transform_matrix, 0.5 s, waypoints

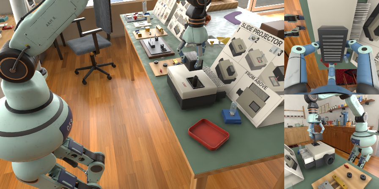R 600 99 187, 0 0 -100, 92 -39 0, 57, tips 0 -36 146, 34 21 146, -30 17 146. Base. Camera 375 -654 597, 0 80 -59, 100 -6 -7
matrix: 0.387 0.922 -0.001 0.600 0.922 -0.387 0.000 0.099 0.000 -0.001 -1.000 0.187; gripper: 0.057; thumb: 0.000 -0.036 0.146; index: 0.034 0.021 0.146; middle: -0.030 0.017 0.146
base: 0.000 0.000 0.000

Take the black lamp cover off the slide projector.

matrix: 0.387 0.922 0.007 0.591 0.922 -0.387 -0.002 0.167 0.001 0.007 -1.000 0.142; gripper: 0.043; thumb: 0.000 -0.015 0.140; index: 0.009 0.004 0.136; middle: -0.005 0.004 0.135
